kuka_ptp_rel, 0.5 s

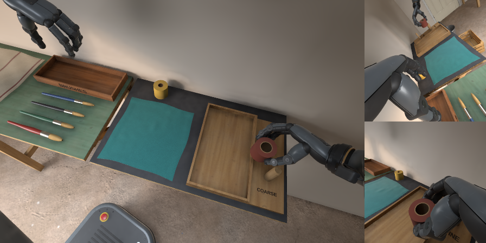R joints 32 79 -28 82 133 -71 -27, 551 -349 991, -28 52 -81, 80 59 10, 47, tips 16 14 124, 26 77 124, 6 77 124, -15 70 121. L joints 13 100 1 124 126 -64 -36, 458 263 1087, 1 -1 -100, -36 93 -1, 75, tips 17 -1 124, 28 -93 125, 6 -93 125, -17 -93 121. Torso joints 661. Base. Camera 250 -253 1438, 47 25 -85, 53 -85 5

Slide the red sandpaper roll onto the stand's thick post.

R: PTP_REL {A1 0.04, A2 1.27, A3 -1.45, A4 -1.98, A5 3.55, A6 -0.61, A7 8.50}
R: GRIP(31.9)
L: PTP_REL {A1 -0.03, A2 -0.04, A3 -0.08, A4 0.03, A5 -0.08, A6 0.07, A7 -0.02}
L: GRIP(75.5)
